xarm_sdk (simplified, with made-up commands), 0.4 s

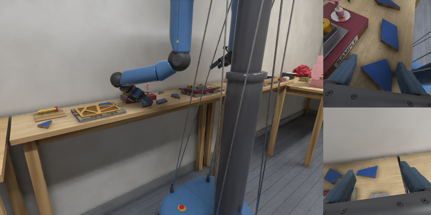R 414 -466 171, 82 5 -57, 6 -100 0, 94. L 342 223 25, 12 -76 -64, -99 -16 0, 82. Base. Camera -558 758 325, 77 -56 -31, -59 -81 0
right.set_servo_cartesian([414.2, -466.0, 170.7, -179.5, -55.0, 3.1])
right.set_gripper_position(850)
left.set_servo_cartesian([341.8, 223.2, 24.5, -179.7, -49.9, -81.1])
left.set_gripper_position(738)
base.move(0.0, 0.0, 0.0)

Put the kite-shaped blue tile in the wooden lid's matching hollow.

right.set_servo_cartesian([414.1, -465.7, 171.1, -179.6, -55.1, 3.1])
left.set_servo_cartesian([341.7, 223.5, 24.3, -179.7, -49.9, -81.0])
left.set_gripper_position(376)
